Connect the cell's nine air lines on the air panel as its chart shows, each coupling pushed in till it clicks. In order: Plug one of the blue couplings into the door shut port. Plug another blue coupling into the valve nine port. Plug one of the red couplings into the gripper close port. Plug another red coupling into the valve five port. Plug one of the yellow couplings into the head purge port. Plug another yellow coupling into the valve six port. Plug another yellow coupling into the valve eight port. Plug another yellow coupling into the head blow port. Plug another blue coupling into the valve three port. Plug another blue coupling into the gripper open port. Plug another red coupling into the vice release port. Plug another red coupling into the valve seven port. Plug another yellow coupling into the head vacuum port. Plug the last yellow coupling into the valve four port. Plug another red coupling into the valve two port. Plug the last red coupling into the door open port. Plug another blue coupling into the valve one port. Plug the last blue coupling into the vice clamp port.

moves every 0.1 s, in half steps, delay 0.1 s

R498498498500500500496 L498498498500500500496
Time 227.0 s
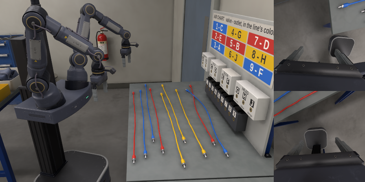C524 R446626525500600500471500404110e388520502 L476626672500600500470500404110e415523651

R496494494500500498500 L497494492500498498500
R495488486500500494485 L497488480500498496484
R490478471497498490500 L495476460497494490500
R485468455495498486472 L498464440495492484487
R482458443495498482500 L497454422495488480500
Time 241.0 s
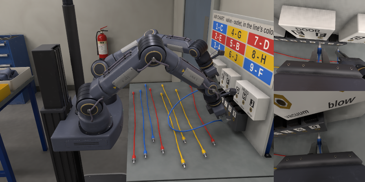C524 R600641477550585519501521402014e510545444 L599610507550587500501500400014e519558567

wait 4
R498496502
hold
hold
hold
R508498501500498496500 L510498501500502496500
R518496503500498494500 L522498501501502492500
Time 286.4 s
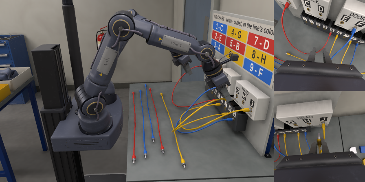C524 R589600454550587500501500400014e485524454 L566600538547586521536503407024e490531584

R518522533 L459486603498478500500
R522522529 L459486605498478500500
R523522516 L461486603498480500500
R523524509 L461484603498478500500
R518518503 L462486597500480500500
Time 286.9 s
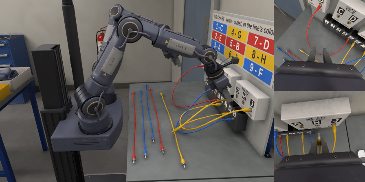C524 R595607462550587500501500400014e492528459 L556596566542586527553501415024e469524593

R516514501 L466488586500482500500
R512508499 L472490566500486500500
R510504499 L481492543500490500500
L489496521
hold
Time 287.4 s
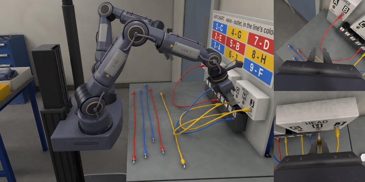C524 R600610463550587500501500400014e497531460 L548594586538587533565500424024e455521593

L498498500
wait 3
R498500498 L498498498
R498500496 L498498496
hold
hold
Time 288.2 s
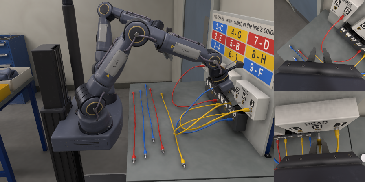C524 R600611462550587500501500400014e497531460 L548594586538586533565500424024e455521593

hold
R508496501500498498500
R518496505
R520498503500498498500
R518498501
R518496499
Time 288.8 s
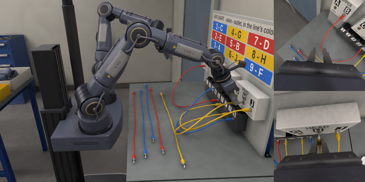C524 R603610463551586501502500400014e499533460 L548594586538586533565500424024e455521593

R520496499
R524496500
R524494500 L500500500
hold
hold
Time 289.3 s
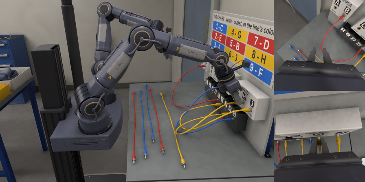C524 R606610463549587501502500400014e503536461 L548593586538586533565500424024e455521593

R504496500
R498498498
R496498500
hold
R496496500
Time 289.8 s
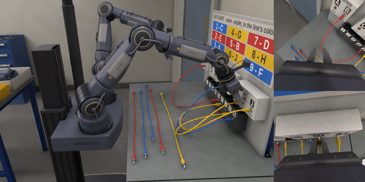C524 R607610463551586501502500400014e502535460 L548594586538587533565500424024e455521593

hold
R496496500500500498510
hold
hold
hold
R498496498 L498500500
